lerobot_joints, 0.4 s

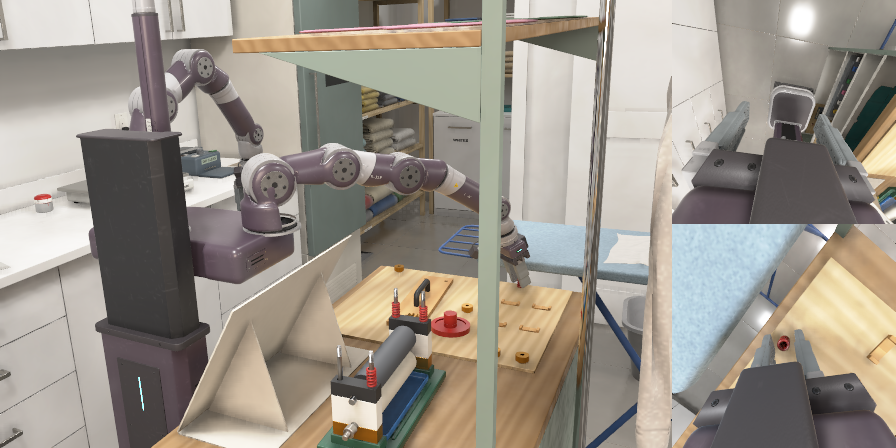R joints 42 85 5 32 1 36 -3, 545 -625 32, 29 -24 -93, -65 -76 0, 31. L joints -8 22 25 97 0 35 8, 444 134 178, 0 0 -100, 0 -100 0, 94. Torso joints 771. Base. Camera -1117 -1024 693, 83 47 -28, 48 -88 -5
{"right_j1.pos": 42.3, "right_j2.pos": 84.9, "right_j3.pos": 4.9, "right_j4.pos": 31.9, "right_j5.pos": 1.5, "right_j6.pos": 35.7, "right_j7.pos": -2.5, "right_grip.pos": 33, "left_j1.pos": -7.9, "left_j2.pos": 22.4, "left_j3.pos": 25.0, "left_j4.pos": 97.2, "left_j5.pos": 0.0, "left_j6.pos": 35.3, "left_j7.pos": 7.9, "left_grip.pos": 100, "t1.pos": 770.9, "forward.pos": 0.0, "left.pos": 0.0, "turn_left.pos": 0.0}

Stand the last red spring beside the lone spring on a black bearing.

{"right_j1.pos": 42.2, "right_j2.pos": 85.8, "right_j3.pos": 4.6, "right_j4.pos": 31.3, "right_j5.pos": 1.5, "right_j6.pos": 35.9, "right_j7.pos": -2.5, "right_grip.pos": 0, "left_j1.pos": -7.9, "left_j2.pos": 22.4, "left_j3.pos": 25.0, "left_j4.pos": 97.2, "left_j5.pos": 0.0, "left_j6.pos": 35.3, "left_j7.pos": 7.9, "left_grip.pos": 100, "t1.pos": 770.9, "forward.pos": 0.0, "left.pos": 0.1, "turn_left.pos": 0.0}
